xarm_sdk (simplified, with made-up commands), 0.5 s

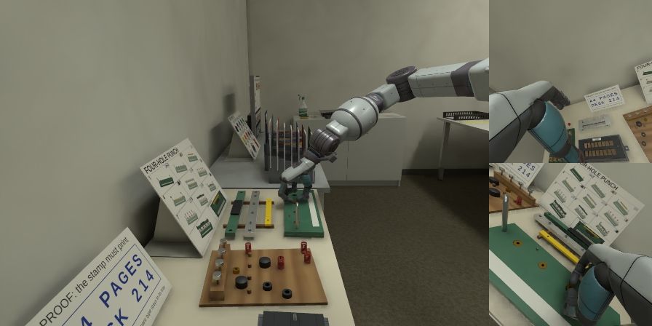R 614 -523 24, 1 -1 -100, 100 -2 1, 3, tips 24 40 133, 27 72 136, 9 55 79. L 725 149 589, 0 0 -100, -99 -12 0, 119, tips 22 14 152, 30 -130 154, 6 -130 154. Camera 868 541 479, -7 -96 -26, -100 8 -4
right.set_servo_cartesian([613.7, -523.0, 24.5, 179.5, 0.3, 89.0])
right.set_gripper_position(19)
right.move_thumb(23.8, 40.3, 133.4)
right.move_index(26.9, 71.6, 135.7)
right.move_middle(9.0, 55.0, 79.3)
left.set_servo_cartesian([724.7, 148.9, 589.5, 180.0, 0.1, -83.3])
left.set_gripper_position(850)
left.move_thumb(21.5, 13.6, 151.9)
left.move_index(29.9, -129.6, 153.6)
left.move_middle(5.8, -130.1, 154.5)

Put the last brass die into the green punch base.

right.set_servo_cartesian([613.8, -523.0, 24.3, 179.5, 0.3, 89.0])
right.set_gripper_position(60)
right.move_thumb(24.4, 37.5, 133.3)
right.move_index(25.9, 77.8, 135.5)
right.move_middle(9.0, 54.9, 86.8)
left.set_servo_cartesian([724.7, 148.9, 589.4, 180.0, 0.1, -83.3])
